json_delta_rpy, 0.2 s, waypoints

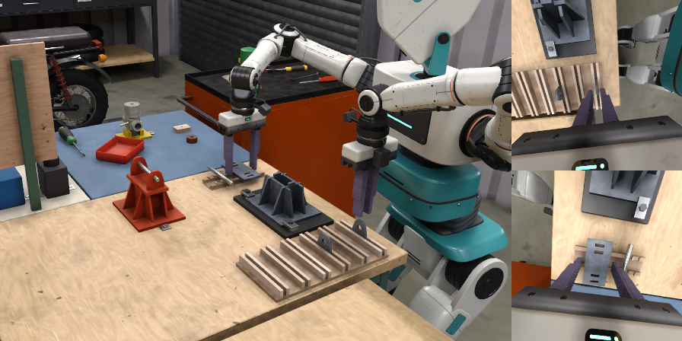R 438 -293 880, 0 0 -100, 98 19 0, 72. L 326 129 942, 0 1 -100, -98 -19 0, 18. Camera 1067 1069 1583, -40 -81 -43, -90 43 4

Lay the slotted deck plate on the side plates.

{"right": {"position": {"x": -0.2, "y": 1.4, "z": -2.5}, "rotation": {"roll": 0.2, "pitch": -0.3, "yaw": 0.5}}, "left": {"position": {"x": -0.4, "y": 0.5, "z": -0.4}}}
